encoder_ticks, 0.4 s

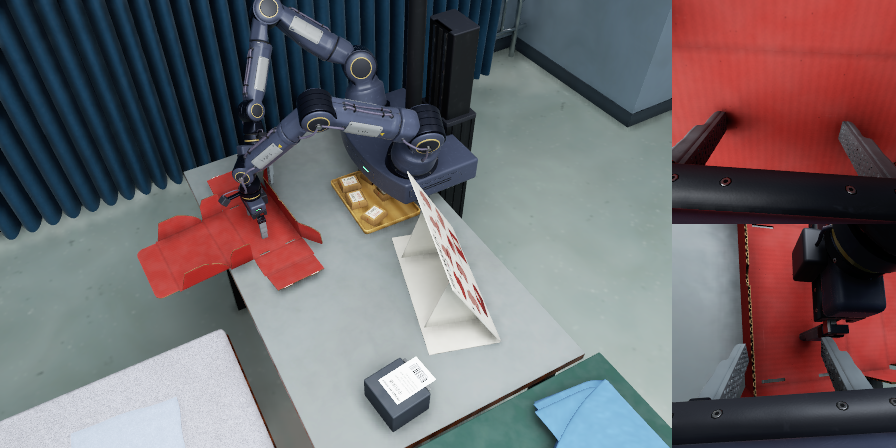R joints 18 49 25 106 -22 18 -83, 497 -64 875, 20 52 -83, 96 7 28, 70. L joints -17 70 -2 72 -24 46 36, 552 26 795, 0 0 -100, 3 -100 0, 109. Torso joints 541. Base. Camera 827 1350 2132, -26 -64 -72, -90 43 -6
2251,2602,2336,3251,1801,2252,1104,70,1850,2843,2020,2870,1775,2572,2457,109,541,0,0,2048

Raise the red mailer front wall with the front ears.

2190,2480,2238,3364,1790,2354,1195,8,1847,2857,2015,2866,1767,2570,2452,109,540,0,0,2048
